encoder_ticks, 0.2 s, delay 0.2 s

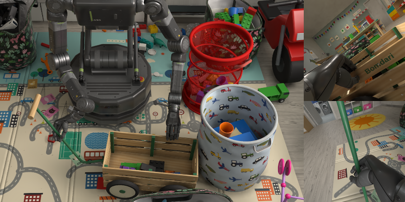R joints 37 6 -33 78 -38 -90 171, 567 -239 331, 70 -21 -68, -44 -88 -18, 5, tips 15 37 125, 21 57 125, 4 56 126, -13 69 122, -28 80 109. L joints 19 31 -28 60 35 33 -1, 502 327 243, 61 -8 -79, -78 10 -61, 8, tips 15 -33 124, 21 -56 126, 3 -55 125, -13 -58 122, -28 -90 109. Torso joints 21. Camera 1753 85 1969, -66 7 -75, 5 100 5
2470,2121,1672,2931,1611,1024,3994,5,15,37,125,21,57,125,4,56,126,-13,69,122,-28,80,109,2266,2400,1730,2733,2451,2428,2038,8,15,-33,124,21,-56,126,3,-55,125,-13,-58,122,-28,-90,109,21

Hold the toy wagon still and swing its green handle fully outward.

2460,2139,1802,2849,1763,1177,4020,4,15,37,125,21,56,126,4,56,125,-12,69,122,-28,81,110,2266,2399,1730,2730,2451,2434,2038,0,15,-44,121,21,-48,123,4,-51,123,-12,-56,121,-28,-90,109,21
